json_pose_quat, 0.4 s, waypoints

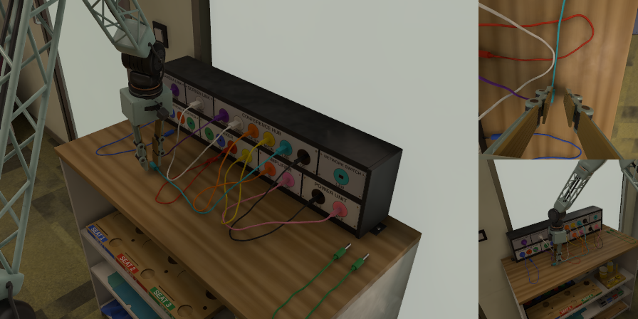R 476 -600 47, 12 -1 -99, 13 99 1, 28. Base. Camera -547 -4 817, 61 -57 -56, -69 -73 0
{"arm": {"position": [0.476, -0.600, 0.047], "rotation": [0.060, 0.064, 0.996, -0.001], "gripper": 0.028}, "base": [0.000, 0.000, 0.000]}

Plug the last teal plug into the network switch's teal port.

{"arm": {"position": [0.478, -0.604, 0.040], "rotation": [0.063, 0.065, 0.996, -0.005]}}
